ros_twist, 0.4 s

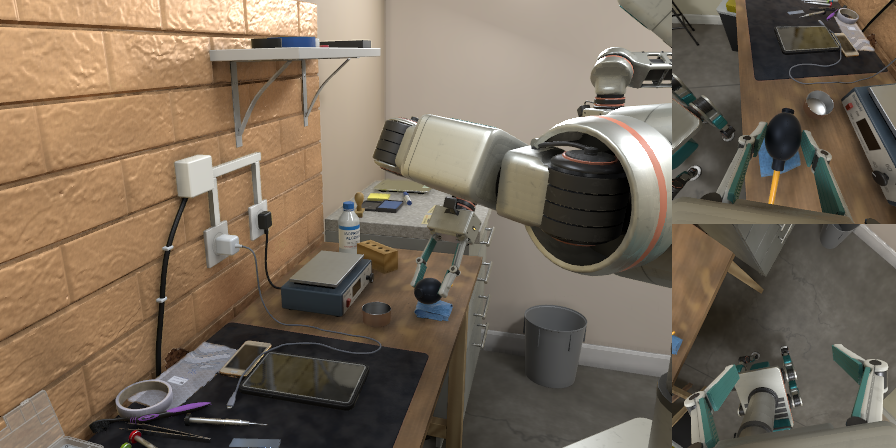R 486 -233 252, 0 0 -100, 0 -100 0, 144. L 525 212 71, -26 58 -77, 91 41 0, 58. Camera -417 860 560, 87 -39 -29, -42 -91 -3

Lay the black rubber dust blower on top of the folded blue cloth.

right_twist: {linear: {x: 0.000, y: 0.000, z: 0.000}, angular: {x: 0.00, y: 0.00, z: 0.00}}
right_gripper: {position: 0.144}
left_twist: {linear: {x: 0.001, y: -0.007, z: -0.039}, angular: {x: 0.00, y: 0.00, z: 0.00}}
left_gripper: {position: 0.053}
